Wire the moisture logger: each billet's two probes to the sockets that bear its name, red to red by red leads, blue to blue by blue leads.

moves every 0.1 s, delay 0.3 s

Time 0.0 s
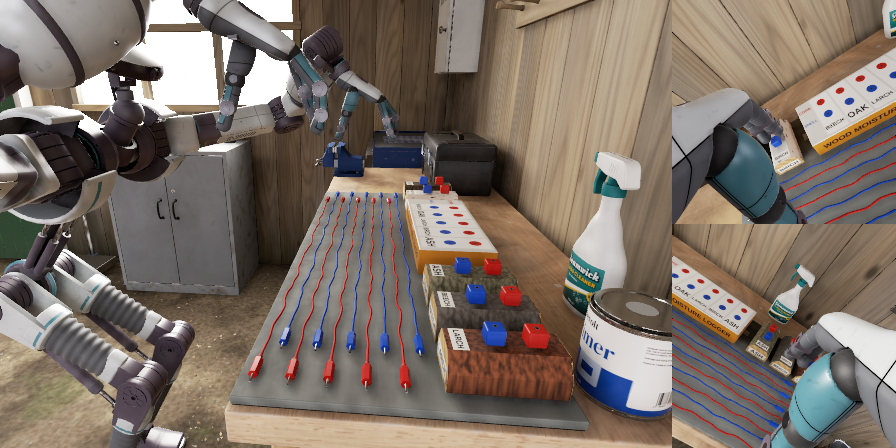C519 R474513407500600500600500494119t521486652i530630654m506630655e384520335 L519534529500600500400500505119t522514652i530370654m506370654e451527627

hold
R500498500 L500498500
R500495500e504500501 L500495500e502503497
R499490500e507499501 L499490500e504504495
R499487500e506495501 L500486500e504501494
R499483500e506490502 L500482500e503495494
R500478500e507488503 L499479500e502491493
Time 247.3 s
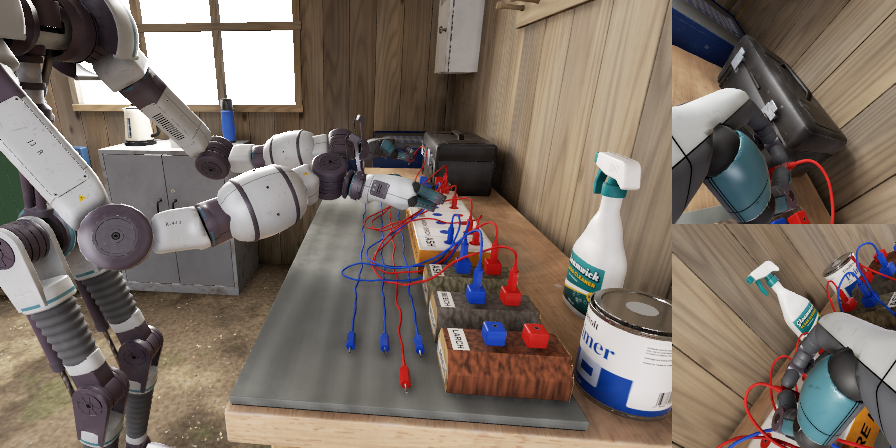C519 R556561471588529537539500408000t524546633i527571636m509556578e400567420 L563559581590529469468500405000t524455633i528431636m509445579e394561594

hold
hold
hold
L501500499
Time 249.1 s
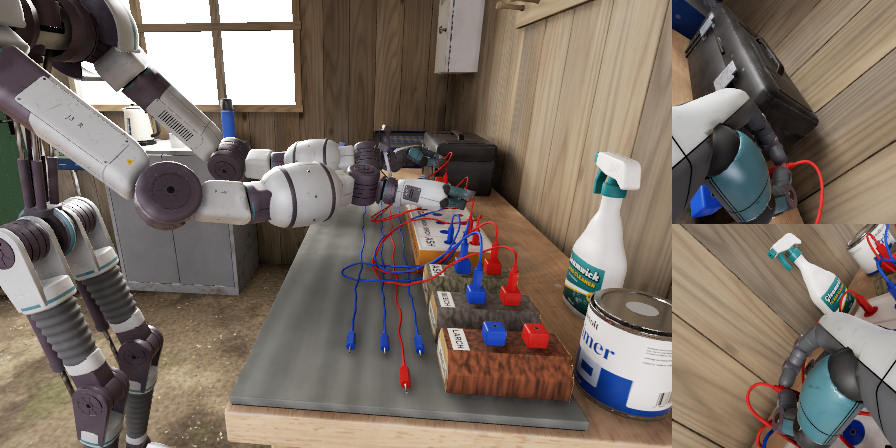C519 R578565487591518538538500408000t524547633i528571636m509556578e420550437 L585562565593518467467500406000t525455633i527431636m509445578e413560568

R500508500t502511494i502488493 L499508500
R501506501t502511495m500500499 L501506500
R500506500t502513494i503486492m500499500e498503504 L501505500
Rt502515492i503484490m500499501
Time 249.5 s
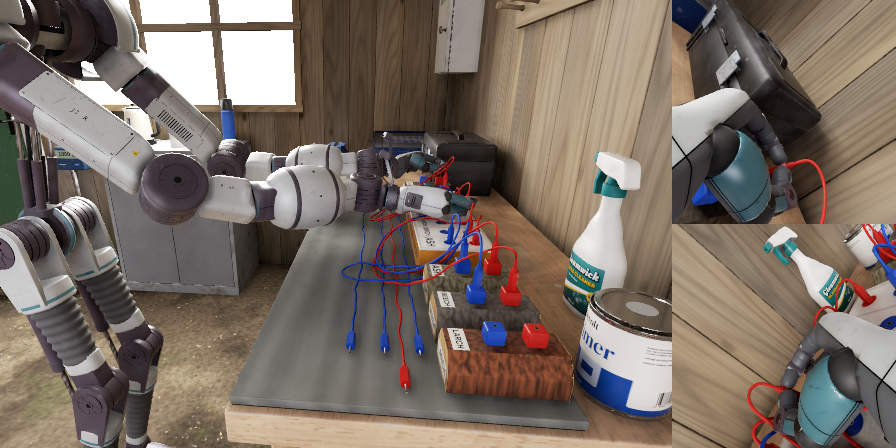C519 R578568487591517538538500408000t524547633i527571636m509557577e421548437 L585565565593517468467500405000t525454633i527430636m509445578e413560567

Rt502517491i503482489
Rt503519489i503480487
Rt503522487i502478486
Rt503522486i503477484
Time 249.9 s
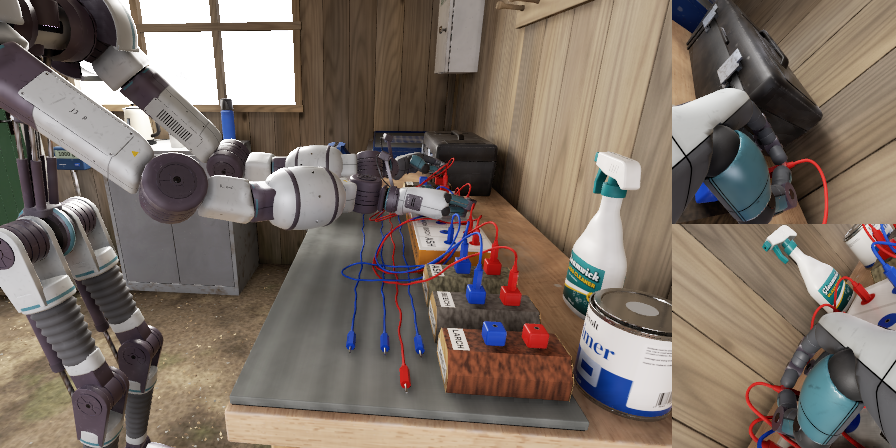C519 R578569487591517538539500408000t525547633i530570636m509556578e420549438 L585565565593517468467500406000t526454633i527430636m509445578e414560566

hold
Rt504522487
hold
hold
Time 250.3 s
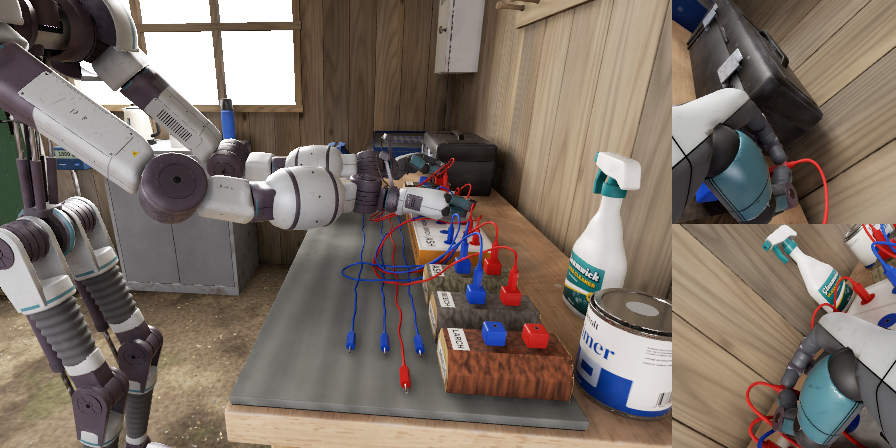C519 R578569487591517538539500408000t524547633i527571637m509556578e421549438 L585566565593518468467500406000t526454633i527430636m509445578e414560567

Lt502480488i505522485
R502504500500500500500 L501503500
R502503500 L503501501
R501502501 L504500502
R499502501 L506500502
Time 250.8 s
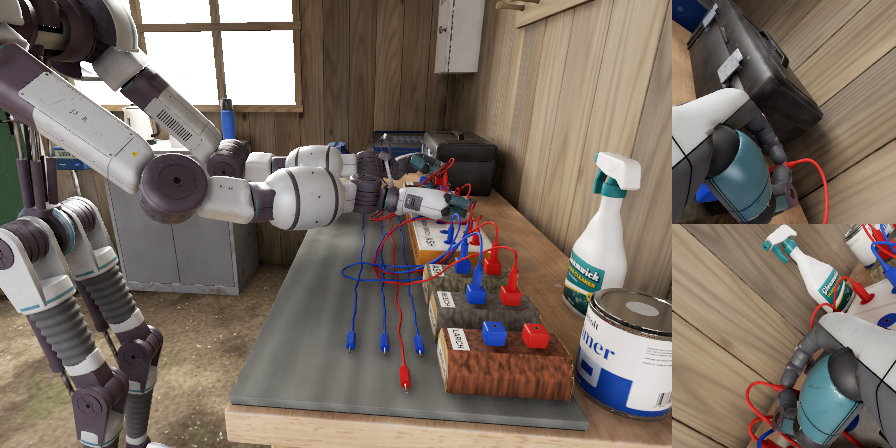C519 R578569487591517538539500408000t524548633i528571637m509556578e421549438 L585566565593518468467500406000t526454633i527430636m509445578e414560567

R498503501e499500497 L506500502
R497503501e500499496 L505501501
R496503501e499501496 L502504501
R495503502 L499504500
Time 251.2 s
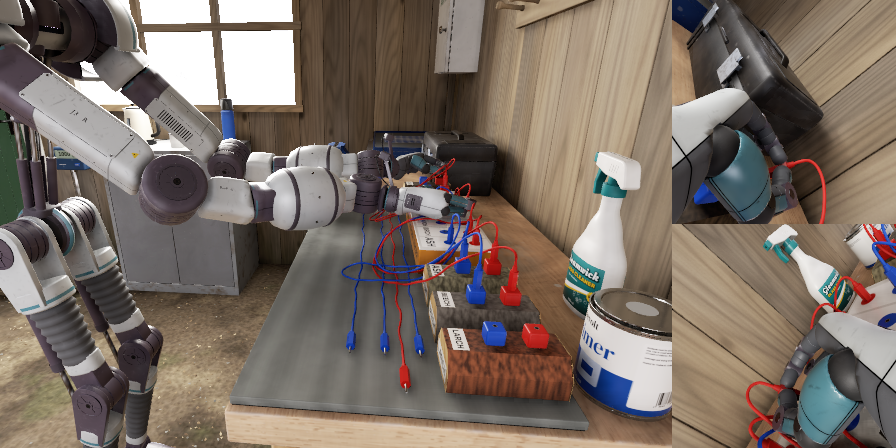C519 R578569487591517538539500408000t524548633i528571637m509556578e420549437 L586565566593518468467500405000t525454633i527430636m509445578e415559566

R495503502 L497504500
R496502501i504477484 L496505500
R496502500t504519489i504479486 L495505499
L495505499
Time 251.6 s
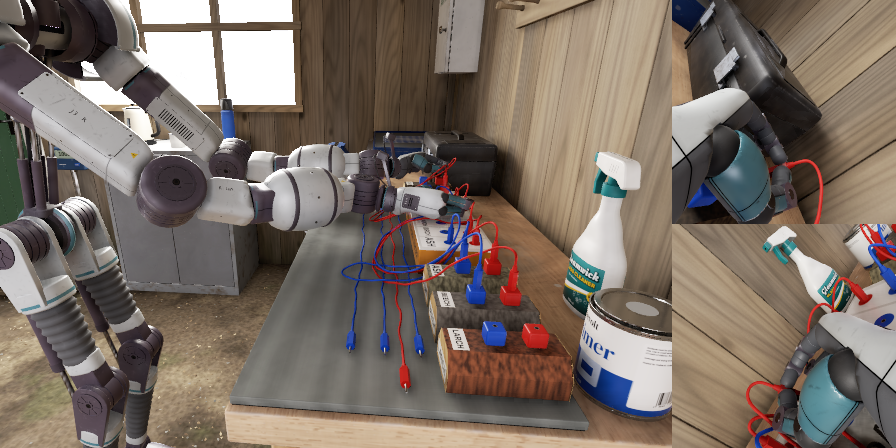C519 R576569488591517538539500408000t524548633i528571637m509556578e420550436 L587565566593518468467500405000t525454633i527430636m509445578e415559566

Rt504521488i504477485 L495504500
Rt504522487i505476483 L495503500
Rt505522487 L495503500
hold
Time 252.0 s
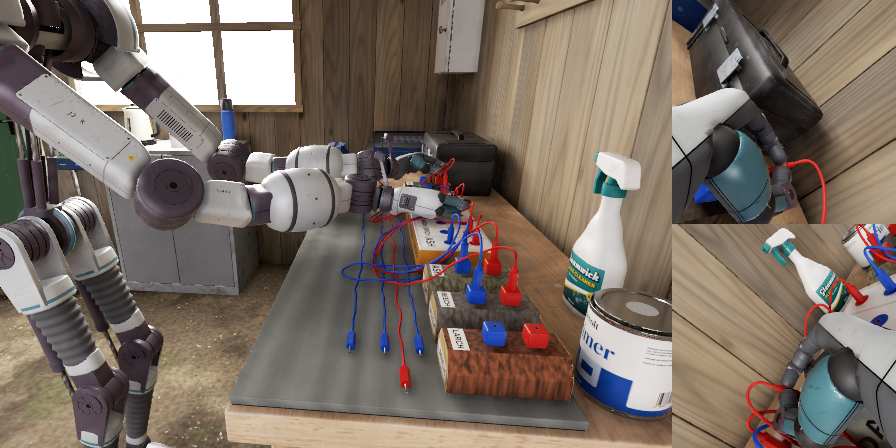C519 R575569488591517538539500408000t523548633i527571637m509556578e419551436 L585565565593518468467500405000t525454633i527430636m509445578e413560567

L498504501
hold
Lt502480488i505523483
hold
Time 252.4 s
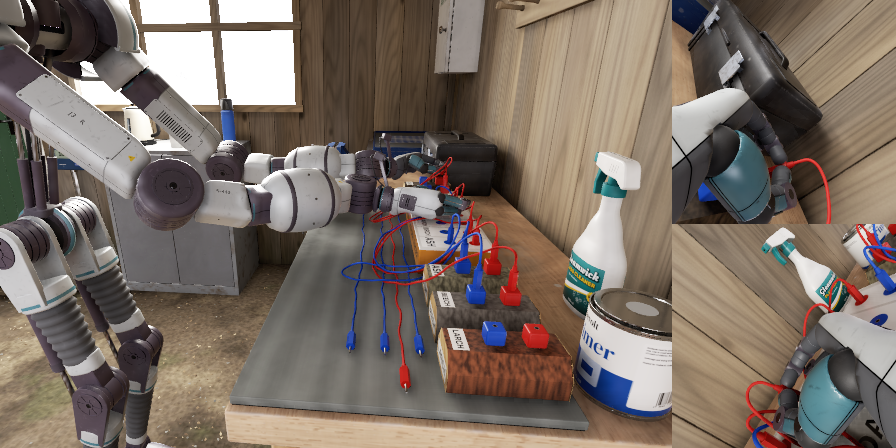C519 R575569488591517538539500408000t523548633i528571637m509556578e419551435 L584565565593517468467500406000t525454633i527430637m509445578e412561567

hold
R498502498499500503500 L497504502500500501500
R497502497498500506500 L495504503
R496502496497501507500 L494504503500500502500
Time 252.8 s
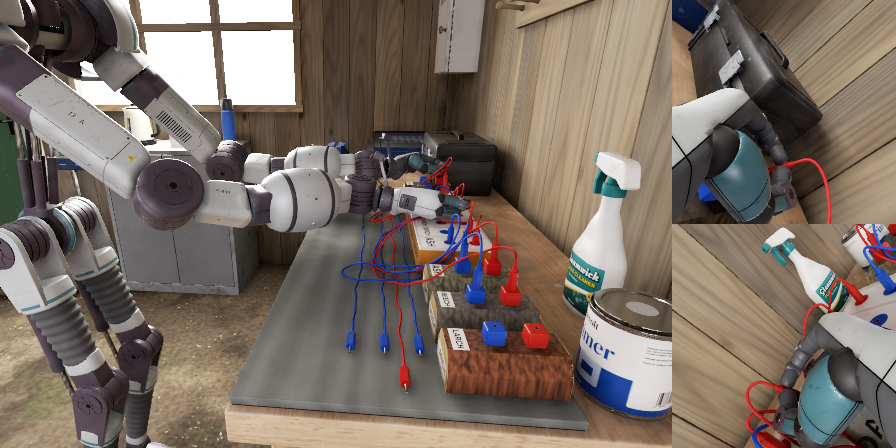C519 R575569488591517538539500408000t523548633i528571637m509556578e419551436 L584565565593517468467500406000t525454633i527430637m509445578e412561567

R495502495497501507500 L494504504
R495503494497500507500 L494505504
R496504494497500507500 L495505503501500502500
R496505494498500506500 L495505503
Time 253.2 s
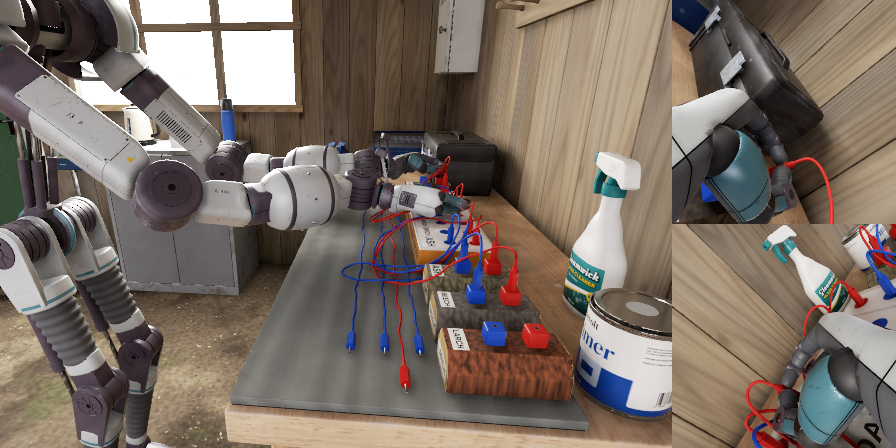C519 R574569487589525537538500408000t524547633i528571638m509556578e418551434 L583565566593519468467500406000t525454633i528430637m509445578e411561569

R496505495498500504500 L496504503
hold
R497504497499501502500
hold
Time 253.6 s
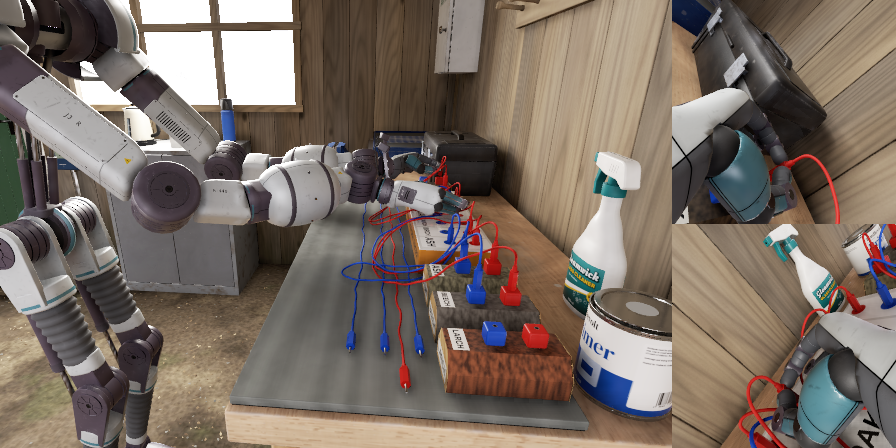C519 R573569486587533537539500408000t525547634i528571638m509556578e418552432 L582566566592520467467500406000t525454633i528430637m509445578e410562570

hold
R498503498500500501500
hold
hold
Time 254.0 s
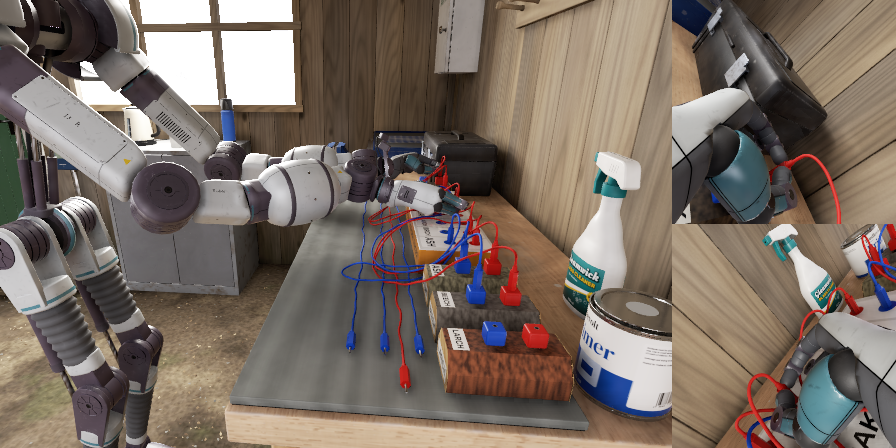C519 R573570486587534536539500408000t526546634i528571638m509556578e418552433 L582566566592520467467500406000t525454633i528430637m509445578e410562570

hold
hold
hold
R497505498
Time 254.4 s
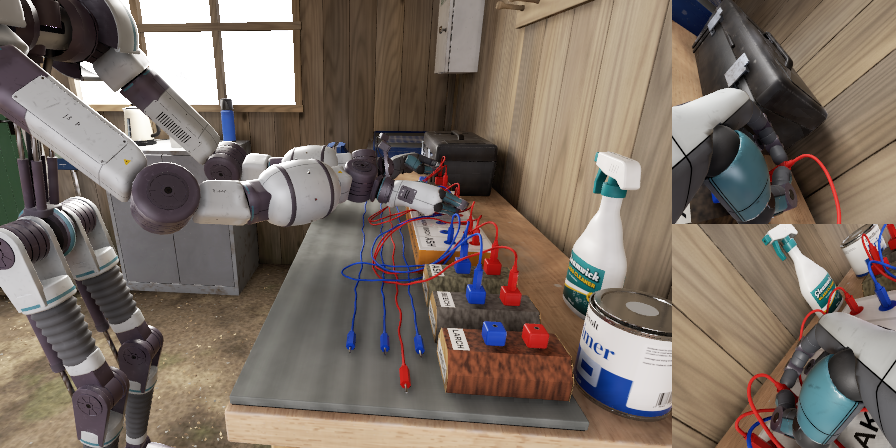C519 R573570486587534537539501408000t526546634i528571638m509556578e418552432 L582566566592520467467500406000t525454634i528430637m509445578e410562570

R497507498 L499503502
R497509498 L500503501
R497509499t502524485i504475483 L501503501
R497511499 L501503502
R498513498 L499503503
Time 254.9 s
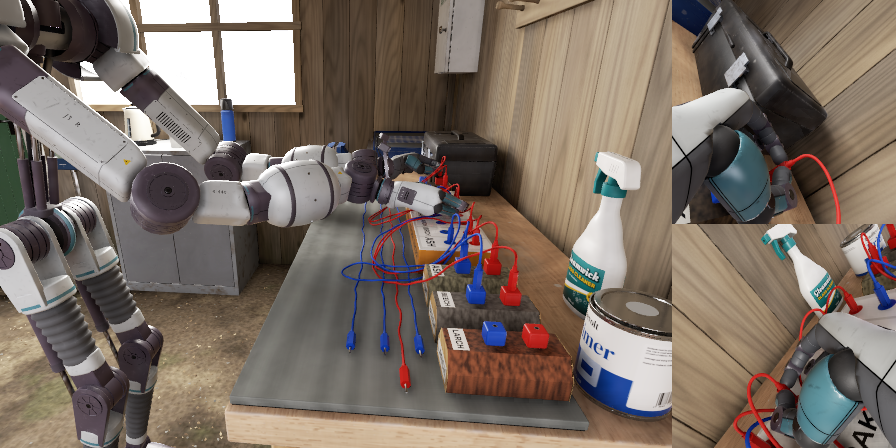C519 R573570486587533537539500408000t526546634i528571638m509556578e418552433 L582566566592520468467500406000t525454633i528430637m509445578e410561569

R499514498 L498504503e498501507
R500515498 L497504501
R500515498 L498504500
R499514498 L501504499
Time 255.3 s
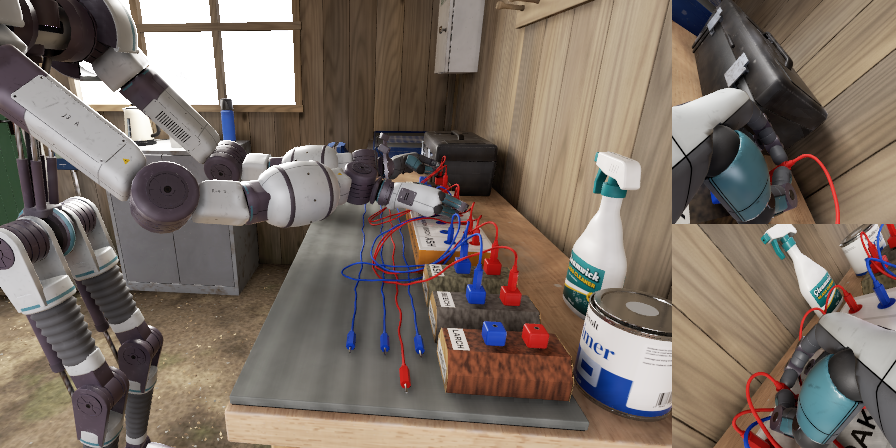C519 R573571486587533537539500408000t527547634i528571638m509556578e418552433 L582566566592520467467500406000t525455634i528430637m509445578e410561570

L501506500
R499511498 L501508502
L501510503
L502512502
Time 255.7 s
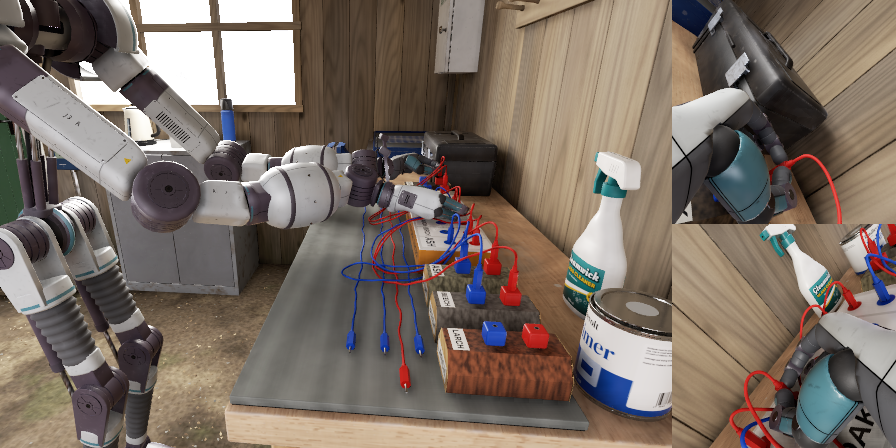C519 R573573486587534537539500408000t527547634i528571638m509556578e418552434 L582567566592520467467500406000t525454633i528430637m509445578e410561570

L502513502
L501514502t501478487i504522485
L501515501
R499511498 L502512501
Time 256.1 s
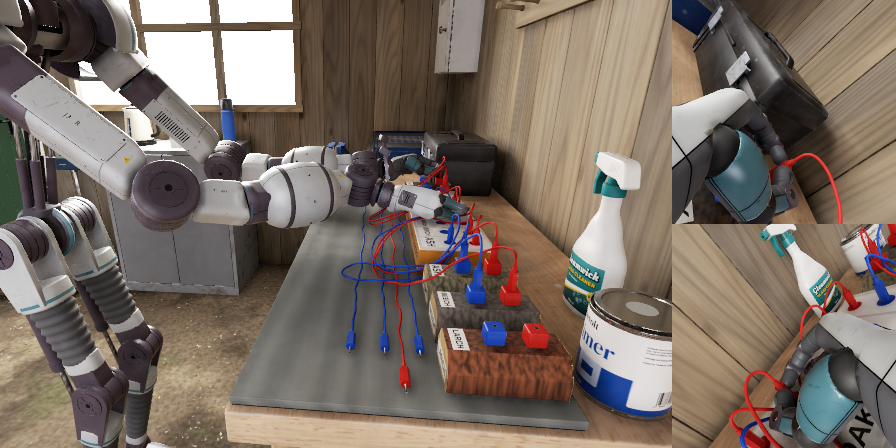C519 R573573486587534537539500408000t527547634i528572638m509556578e418551434 L582568567593520468467500406000t526455634i528430636m509445578e411561569

hold
hold
R501507498t501521487i504478485e500501496 L502508501t500482489i503519487m500499500
R503504499t500519489i503480487 L502504500t500487493i502513492
R503503499t499513492i502485490m500500502 Lt500496498i501505498m500500499
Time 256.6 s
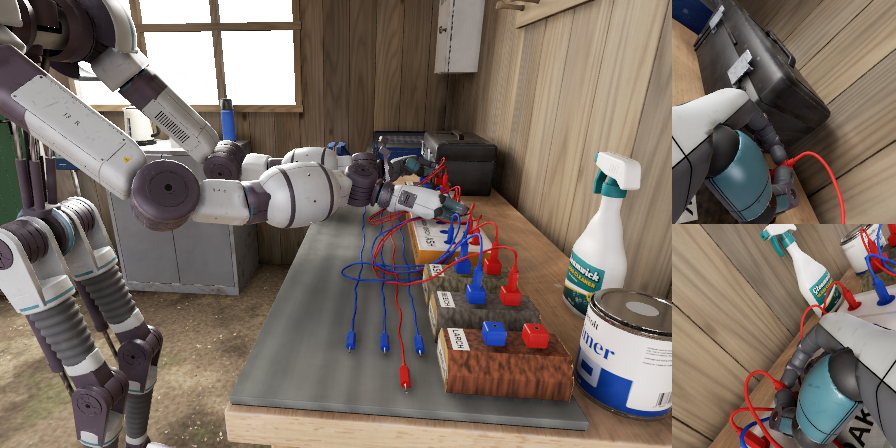C519 R573573486587534537539500408000t527547634i528572638m509556578e418551434 L582568567592520468467500406000t527455633i528430636m509445578e411561569

Rt498503496i501495495m500499509 Lt500501500i499500500m500501500
Rt498496498i500502497m500500509 Li500499500
Rt498495499i500504498m500499513 Lt500501500
Rt498495500m499500510 Li500498500
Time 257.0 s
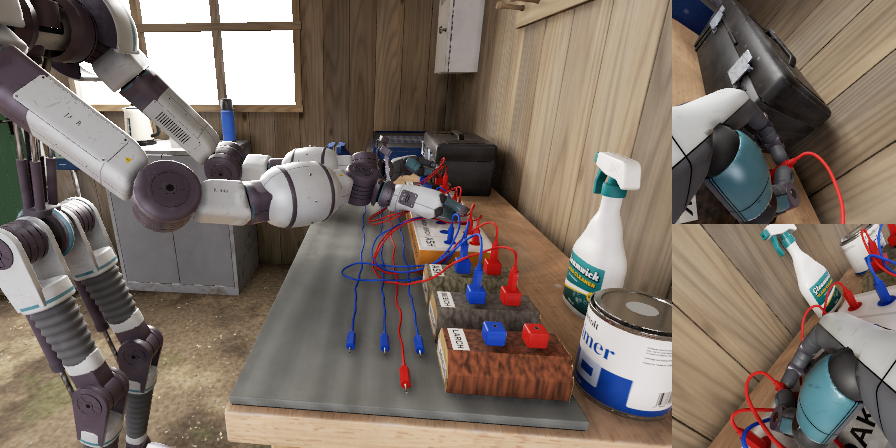C519 R574572486587535536539500408000t526546634i527572637m509555582e419551433 L582568567592521468467500406000t527456633i528430636m509445578e410562570

Ri500503500m499500509 Lt500503500i500496500
Ri500501500m499501506 Lt500504500i499495500
R500506499i500499500 L501504500t500505500
R500506499500500500500i500499500m500501502 Lt500503500i500499500
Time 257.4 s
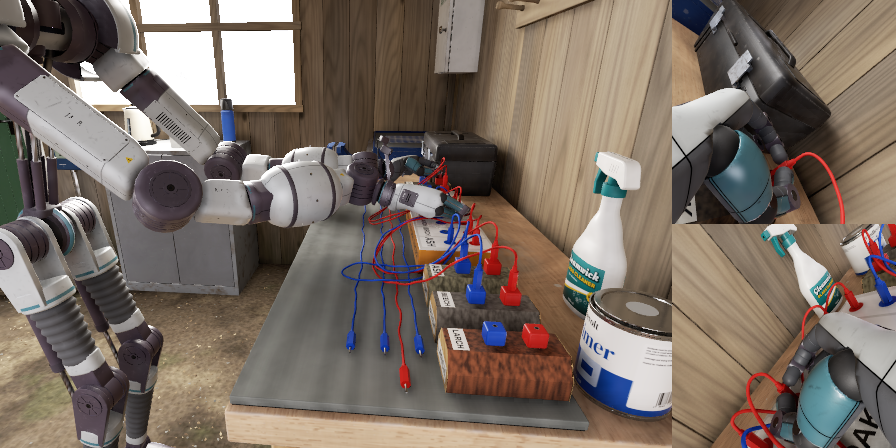C519 R574572486587534536538500408003t524541633i527576635m508554594e419551433 L582568567592520468467500406001t527458633i528427636m509445578e410562569

Rt500497500i500501500 Lt499501500i500498500m500501506
Lt498500500i499498499m500501507
R499506500m500501500 Lt498499500i499499499m500500507
R496505499t500498501m501500499 L495504501t498499500m500500508
